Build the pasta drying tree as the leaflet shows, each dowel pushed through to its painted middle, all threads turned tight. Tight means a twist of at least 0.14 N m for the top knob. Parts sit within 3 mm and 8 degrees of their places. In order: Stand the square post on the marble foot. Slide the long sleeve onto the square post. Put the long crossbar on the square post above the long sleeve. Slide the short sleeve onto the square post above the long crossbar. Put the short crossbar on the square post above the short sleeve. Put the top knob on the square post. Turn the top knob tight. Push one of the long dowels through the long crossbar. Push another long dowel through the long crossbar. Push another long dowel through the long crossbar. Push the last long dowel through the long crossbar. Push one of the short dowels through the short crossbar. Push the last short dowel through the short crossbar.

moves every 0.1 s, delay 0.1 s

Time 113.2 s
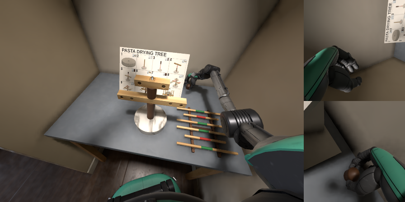C548 R576623400501600499469501595028t515523624i524566626m506567625r490540561l479540555e579576295 L468460339431564533447486416019t515470625i521436625m504436625r488435622l472433609e445485270 E485540

R500499500i499493498r500500497l500500498 L499501501500500499500
R500494500 L497507506499503495500
R500488499500499499500r500501498l500500498 L493516513498506489500e478509505
R500481497500496499500 L487528521498509482500e461516508
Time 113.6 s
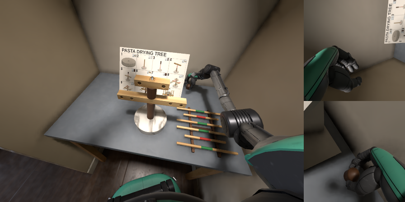C548 R576621400501600500469501595028t515523624i524565626m506566625r491540558l479540553e579576295 L468462341435567534444487418019t515470625i521436625m504436625r488435622l472433609e441487271 E485540

R500476493499492500500 L482537526497511475500e450527508
R502472487499488500500t501512498m500495499r499501499l500501499 L480547529497512469500e447540512
R503472481499485500500 L479553530497511465500
R506474475500483500500 L479558528498508463500
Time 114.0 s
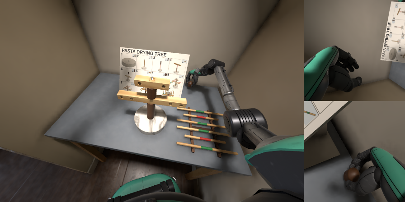C548 R577612397502600499457502590028t515523624i524565626m506566625r490541557l479541552e584575293 L463478352467586539431506428019t515470625i521436625m504436625r488435622l472433609e422501275 E485540

R507475471500481500500r500501499 L480561525500505463500
R508477468499480500500 L482566520502502463500
R509479468499480500500 L484569514504499464500
R509481471499480501500 L484572506508496465500
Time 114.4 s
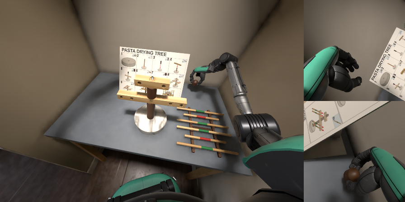C548 R579602385502600499436502576028t515523624i524565626m506566626r490542556l478542551e591575288 L457503361516590540439541432019t515470625i521436625m504436625r488435622l472433609e405534274 E485540

R509483474499480501500 L485572497511493467500
R508484478499481501500 L482568485513489472500
R507487482500482501500 L480562474513486477500
R505490486500483501500 L478559465512483485500
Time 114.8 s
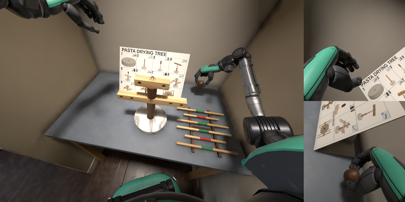C548 R582596375502600499418502557028t515523624i524565626m506566626r490542556l478542551e595573286 L452529359545569556471571436019t515470625i521436625m504436625r488435622l472433609e396569252 E485540

R504492489500484501500 L477557461509481492500
R502494493499486501500 L479554462504481499500
R501496495499490501500 L481550466500483504500
L486542475497486506500
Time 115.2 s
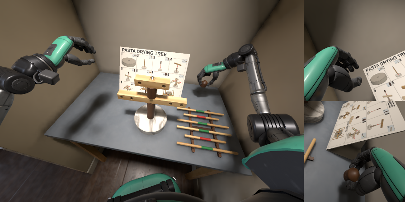C548 R584593372500600500408501538028t515523624i524565626m506566626r490542556l478542551e596570289 L442550346535557574494580440019t515470625i521436625m504436625r488435622l472433609e398587225 E485540

R500500499500498500500 L491533482496490506500
L495519491497494504500
L498508497
hold
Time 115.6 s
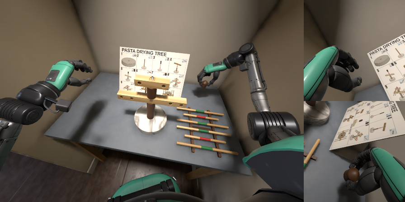C548 R583593371500600500406500535028t515523624i524565626m506566626r490542556l478542551e596570289 L438561339522562576497578437019t515470625i521436625m504436625r488435622l472433609e403591217 E485540

hold
hold
B499502499
B497509494
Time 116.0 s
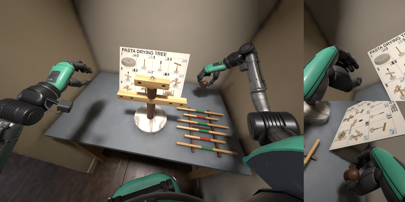C548 R583593371500600500406500535028t515523624i524565626m506566626r490542556l478542551e596570288 L438562339522562575497578437019t515470625i521436625m504436625r488435622l472433609e403591217 E485540

B494520486
B491532477
R497496498 B488541471
B486548467
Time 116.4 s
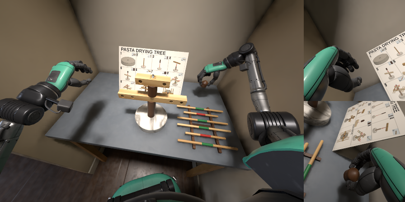C548 R583593371500600499406500535028t515523624i524565626m506566626r490542556l478542551e594570286 L438562339522562575497577437019t515470625i521436625m504436625r488435622l472433609e400591216 E485540

B486551465
B486552464
B486549465
B487544469
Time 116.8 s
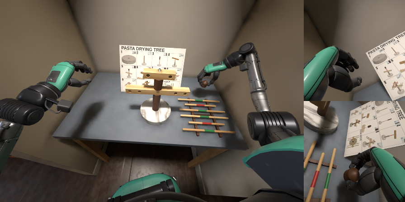C548 R584592371500600500406500535028t515523624i524565626m506566626r490542556l478542551e595570286 L438562339522562575497578437019t515470625i521436625m504436625r488435622l472433609e401591217 E485540

B490536475
B493526482
B496515489
hold
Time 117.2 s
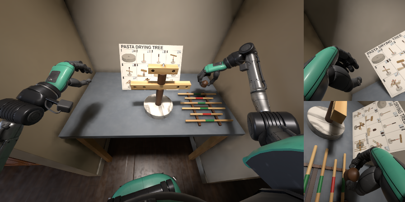C548 R584592371501600500406501535028t515523624i524565626m506566626r490542556l478542551e596570289 L438562339522562575497578437019t515470625i521436625m504436625r488435622l472433609e403591217 E485540

hold
hold
hold
hold
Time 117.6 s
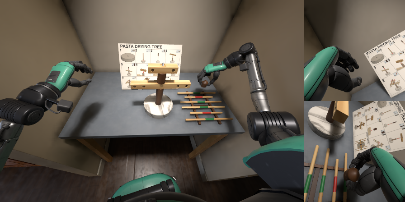C548 R583593371500600500406500535028t515523624i524565626m506566626r490542556l478542551e595570289 L438562339522562575497577437019t515470625i521436625m504436625r488435622l472433609e402591217 E485540

L499499499
R500495500t502513497i499494499m500495498r500501499e500495499 L500495500e500496500
R501488500e500487499 L501488500e500489499
R501479500501500500500e500478498 L501480499e500480498
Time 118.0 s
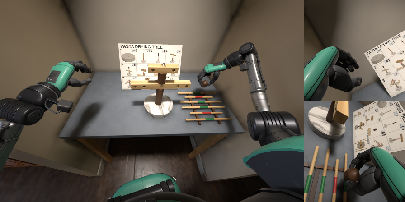C548 R583592372500600500406500535028t515523624i524566626m506566626r490543556l478542551e596569289 L438561340522562575497578437019t515470625i521436625m504436625r488435622l472433609e403590217 E485540

R500474499e499473498 L500475498501500500500e500475498
R499470499e499470499 L499470498e499473500
R499474499e499472499 L499474499e500474500
R500478500e499474499 L500477500e501475499
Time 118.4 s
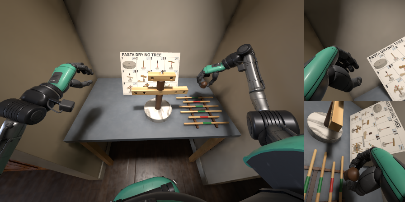C546 R582591376500600501406500535028t516524624i524566626m506567626r490543556l478542551e594567293 L437560343522561576497578438019t515470625i521436625m504436625r488435622l472433609e401590221 E485540

R500480500e498475499 L501480501e501476499
R500478500e498474499 L501479500e501476499
R500479500e498474499 L500479500e501476499
R500479500e498474499 L499479500e501476498
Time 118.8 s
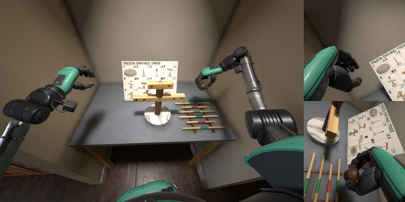C544 R581592379500600500406500535028t516524624i524566626m506567626r490543556l478542551e593567295 L436561346522561576497578438019t515470625i521436625m504436625r488435622l472433609e401590223 E485540

R500479500e498474499 L499479500e501476499
R500479500t500512497i499493498e498474499 L500479500499500500500e501476499
R500479500e498474500 L500479500e501476499
R500479500e497474500 L500480500e501476499
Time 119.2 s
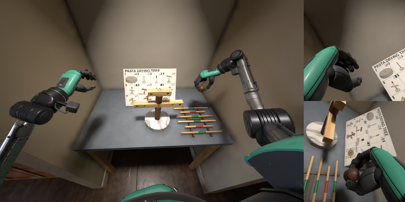C543 R581594382500600500406500535027t515523624i524566626m506567626r490543556l478542551e591566298 L435563349522562575497578437019t515470625i521436625m504436625r488435622l472433609e401590226 E485540

R500483500e497476499 L500484500e501477496
R500489500e497481499 L500490500e501481496
R500497500499500500500
hold
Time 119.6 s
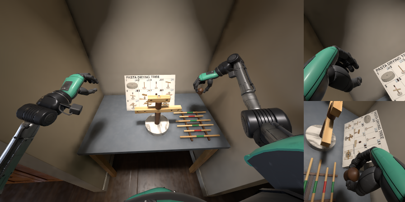C541 R580597384500600500406500535027t515523624i524566626m506567625r490543556l478542551e590568300 L435566351522562575497578437019t515470625i521436625m504436625r488435622l472433609e400592227 E485540

hold
hold
hold
hold
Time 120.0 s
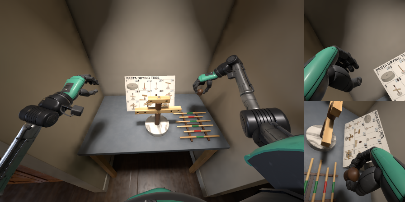C542 R580597384500600499406500535027t515523624i524565626m506567625r490543556l478542551e590568300 L435566351522562575497578437019t515470625i521436625m504436625r488435622l472433609e400592226 E485540

R500498499e506497497
Re514492495
Re518487494
R500499500e518485494 L500499500
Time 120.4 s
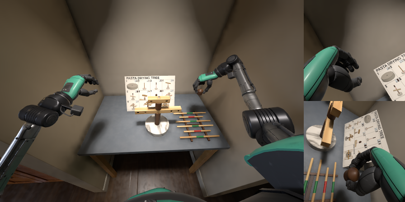C542 R580597384501600499406501535027t515523624i524566626m506567625r490543556l478542551e594565299 L435566351522562575497578437019t515470625i521436625m504436625r488435622l472433609e400592227 E485540

Re516484495
Re515484495
Re513483496
Re511483498
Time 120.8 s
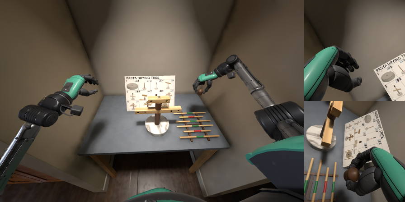C542 R580597384501600499406501535027t515523624i524566626m506567625r490543556l478542551e600558297 L435566351522562575497578437019t515470625i521436625m504436625r488435622l472433609e400592227 E485540

Re510483497
Re509483498
Re508483498
Re506483499
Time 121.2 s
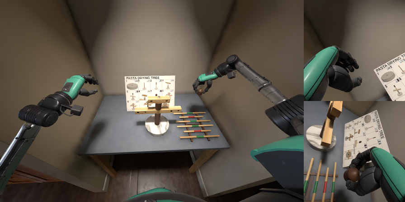C542 R580597384500600499406501535027t515523624i524566626m506567625r490543556l478542551e603551296 L435566351522562575497578437019t515470625i521436625m504436625r488435622l472433609e400592227 E485540

Re505484499
Re504484500
Re503485500
Re502486501
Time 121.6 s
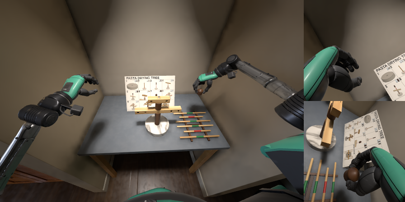C542 R580597384500600500406500535027t515523624i524566626m506567625r490543556l478542551e605545296 L435566351522562575497578437019t515470625i521436625m504436625r488435622l472433609e400592227 E485540

Re502486499
Re501486501
Re500486502
hold
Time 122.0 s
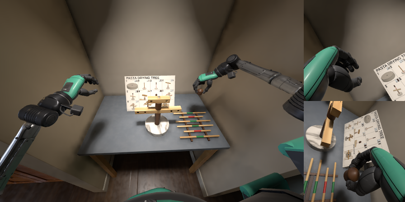C542 R580597384500600500406500535027t515523624i524565626m506567625r490543556l478542551e605539297 L435566351522562575497578437019t515470625i521436625m504436625r488435622l472433609e400592227 E485540

hold
R500500499
hold
hold
R492496498500497499500
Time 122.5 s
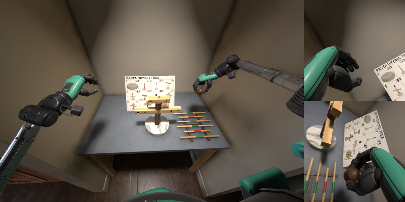C542 R580597384500600500406500535027t515523624i524565626m506567625r490543556l478542551e605539297 L435566351522562575497578437019t515470625i521436625m504436625r488435622l472433609e400592227 E485540

R482492495500493499500
R470487492500489499500
R462485489500486499500e496492504
R454484486499483498500t502512498e492491508
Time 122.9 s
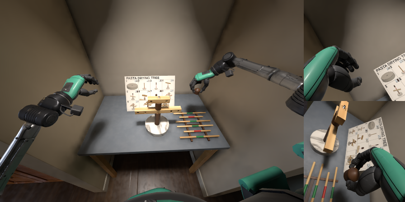C542 R570593381502600500403502522027t515523624i524565626m506567625r490543556l478542551e604537298 L435566351522562575497578437019t515470625i521436625m504436625r488435622l472433609e400592227 E485540

R450484485499482498500e489492511
R449486484499481499500e487495511
R449487483499481499500e486496511
R449487482499481499500e484495512
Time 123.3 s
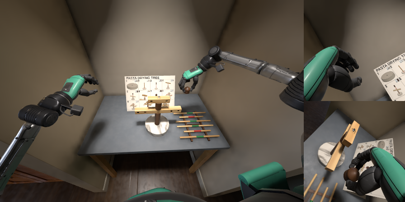C541 R550587375504600500400504496028t516523624i524566626m506566625r490543556l478542551e600535302 L435566351522562575497578437019t515470625i521436625m504436625r488435622l472433609e400592227 E485540

R449488482499481500500e481496514
R449485483499481501500
R450484484499482501500
R452487486499483501500
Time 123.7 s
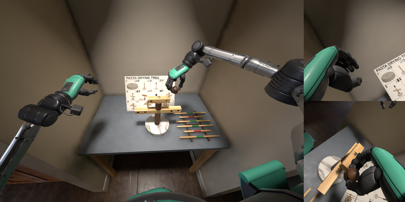C542 R529581368504600500404504471028t516523624i524566626m506566625r490543556l478542551e591533308 L435566351522562575497578437019t515470625i521436625m504436625r488435622l472433609e400592227 E485540

R455491489500484502500
R463499492500486503500e476499511
R472506494499489503500
R484511497499493502500
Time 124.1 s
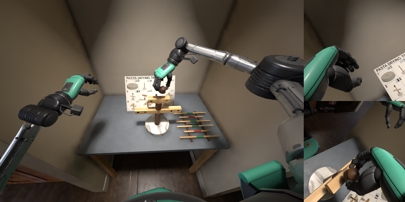C542 R514580365501600500412501452028t516523624i524566626m506566625r490543556l478542551e581533313 L435566351522562575497578437019t515470625i521436625m504436625r488435622l472433609e401592227 E485540

R493513498500496501500
R499509500
R500503500
hold
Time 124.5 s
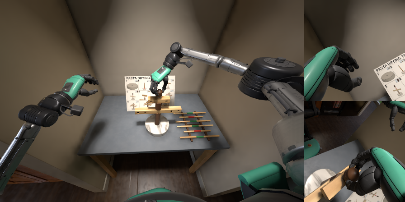C542 R512584365501600500414500449028t516523624i524566626m506566625r490543556l478542551e579535314 L435566351522562575497578437019t515470625i521436625m504436625r488435622l472433609e400592227 E485540

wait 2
R500500500
R500501500
R500503500
R499504500501500499500
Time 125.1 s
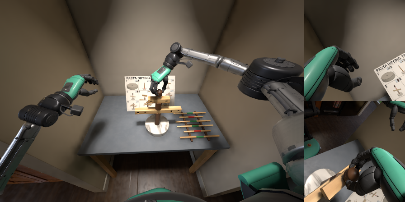C542 R512585365501600500414500449028t516523624i524566626m506566625r490543556l478542551e579535314 L435566351522562575497578437019t515470625i521436625m504436625r488435622l472433609e400592227 E485540

R499504500
R500504500
R500505500t500512497m500496499
R500505500
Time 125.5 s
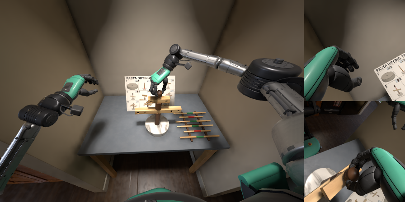C542 R512587365502600501414502449028t515523624i524566626m506566625r490543556l478542551e579536314 L435566351522562575497578437019t515470625i521436625m504436625r488435622l472433609e400592227 E485540

R500504500
R500504500
R500504500
R500504499
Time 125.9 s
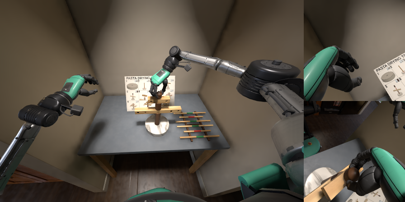C542 R512588365501600501414502449028t515523624i524566626m506567626r490543556l478542551e579536314 L435566351522562575497578437019t515470625i521436625m504436625r488435622l472433609e400592227 E485540

R500500500
R501499500
hold
hold
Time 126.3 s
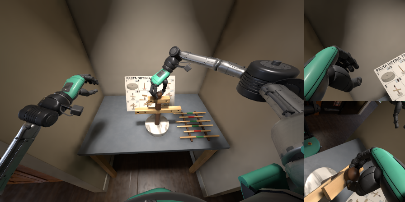C542 R512588365501600501414502449027t515523624i524565626m506567626r490543556l478542551e579537314 L435566351522562575497578437019t515470625i521436625m504436625r488435622l472433609e400592227 E485540

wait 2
R500500500500504500500
R500500500500522500500t502519496i498490497m500492497r500500501
R501500500501542500500t503526492i498486495m500488495
R502500499501554500500t504526492e544491477
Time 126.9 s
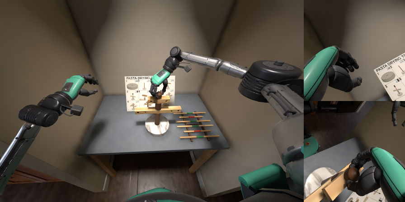C542 R512588365502600500406502466027t514524624i524565626m506567626r490543556l478542551e587536311 L435566351522562575497578437019t515470625i521436625m504436625r488435622l472433609e401592226 E485540

R501499499501556501500t504527492i497486496m499487496r499500500
R500499499501552501500i497486496
R499499499501548501500
R499500499501545501500
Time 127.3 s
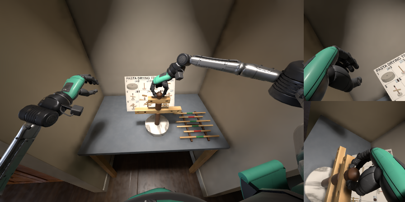C541 R512589365502600500408502538026t514524624i524565626m505566626r490543556l478542551e598532303 L435566352522562575497578437019t515470625i521436625m504436625r488435622l472433609e400592227 E485540

R499500499501545501500
R500500500500545500500
R500500500500549500500
R500500500500554500500
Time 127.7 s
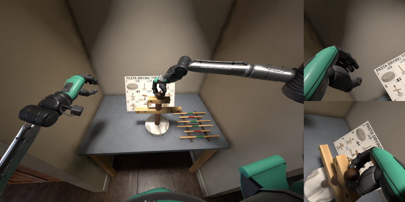C541 R512589365501600500447500585026t514524624i524565626m505566626r489543556l478542551e597529304 L435566351522562575497578437019t515470625i521436625m504436625r488435622l472433609e400592227 E485540

R499500500501557500500e468493519
R499500500500558499500
R500500500500559499500
R500500500500559499500e448499522
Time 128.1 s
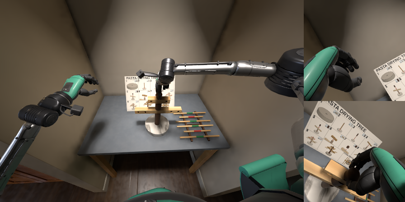C542 R512588365500600500522499598026t514524624i524565626m505566626r489543556l478542551e584527312 L435566351522562575497578437019t515470625i521436625m504436625r488435622l472433609e400592227 E485540

R500500500500559499500
R500501499500558499500t504524493i498487496m500489495e449501514
R499500498500543499500t502511498i499494499m500495498e462497508
R499500498499521499500t500499500i500501500m500500501
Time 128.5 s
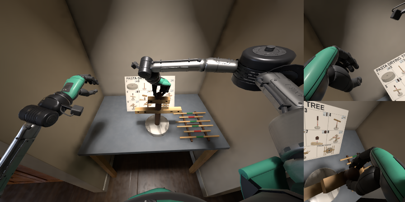C541 R512588365501600501585499553026t515524624i524565626m505566626r489543556l478542551e565528317 L435566351522562575497578437019t515470625i521436625m504436625r488435622l472433609e400592227 E485540

Rm500501500
Rt500499500i500501500m500501500
R501500499500500500500t500498500i500502500m500502500
Rt500496500i500504500m500504500
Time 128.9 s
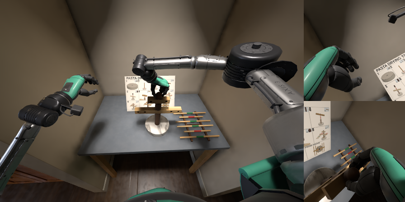C542 R512588365501600500589499545031t514522624i524567626m505568626r489543556l478542551e564527317 L435566351522562575497578437019t515470625i521436625m504436625r488435622l472433609e400592227 E485540

Rt500492500i499511499m500510499r500500502l500499501
Rt500495500i499509499m500508499r500498506l501498505
Rt501498500i500505499m501504499r500499505l500499504
Rr500500502
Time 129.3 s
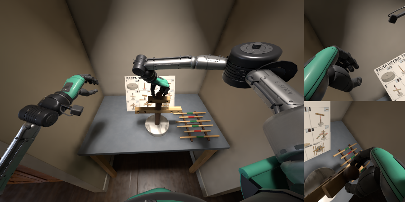C542 R512588365501600501589499545046t514516624i524577625m506577625r490541560l478540554e564527317 L435566351522562575497578437019t515470625i521436625m504436625r488435622l472433609e400592227 E485540

R500500500500485500500r500500502l500500502
R500500500499465500500t500501500
R501499500499450500500e540491489
R501499499500446500500r500500502l501500502
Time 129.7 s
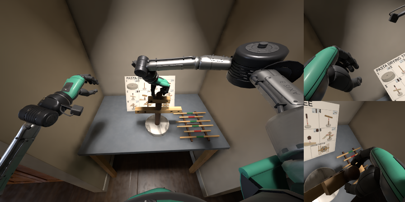C542 R512589365501600500572499569045t515516624i524577625m506577625r490541563l478540557e573525315 L435566351522562575497578437019t515470625i521436625m504436625r488435622l472433609e401592227 E485540

R501499499500446500500
R500499499500446500500r500500502e545502480
R500499500499445501500r500499501l500500501
R500499500499445501500e537503478
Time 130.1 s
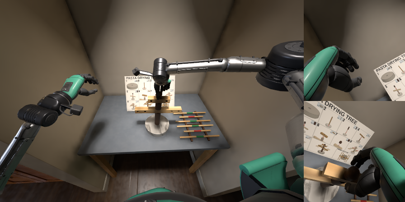C542 R512588365502600501505499600045t515517624i524577625m506577625r490541565l479540559e590525308 L435566351522562575497578437019t515470625i521436625m504436625r488435622l472433609e400592227 E485540

R501500500499448501500r500499501
R501499501500451501500
R500499501500453501500
R500499502500455501500
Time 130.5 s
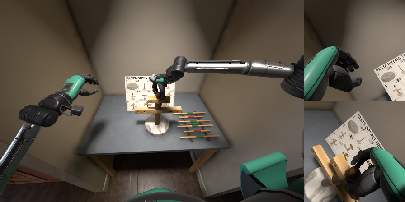C541 R512588365502600500438501579045t515517624i524577625m506577625r490540566l478540559e599528302 L435566351522562575497578437019t515470625i521436625m504436625r488435622l472433609e400592227 E485540

R500500502499456501500
R500499501499454501500
R500500500500450500500
R500500500500447500500
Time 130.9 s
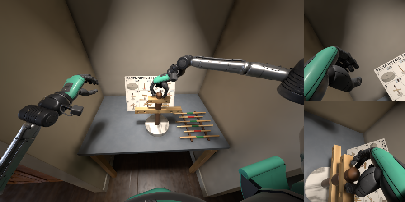C542 R512588365502600500404502527045t515517624i524577625m506577625r490540566l478540559e595533305 L435566351522562575497578437019t515470625i521436625m504436625r488435622l472433609e400592227 E485540

R499500500499446500500
R499500500499445500500
R499500500500445500500
R499500500500445500500e442499519
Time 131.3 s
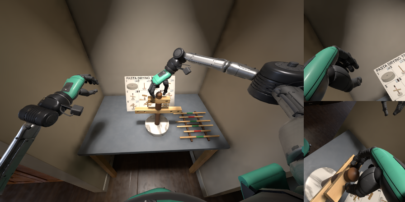C542 R512588365501600501411501455045t515517624i524577625m506577625r490540566l478540559e578537314 L435566351522562575497578437019t515470625i521436625m504436625r488435622l472433609e400592227 E485540

R500500500500447499500
R500499500500462499500
hold
R501499500500496498500
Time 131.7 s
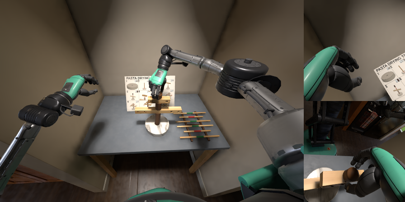C542 R512588365500600500453500412045t515517624i524577625m506577625r490540566l478540559e562537318 L435566351522562575497578437019t515470625i521436625m504436625r488435622l472433609e401592227 E485540

hold
hold
R502501501
R502502502501500499500t500503500i500498500m500497500
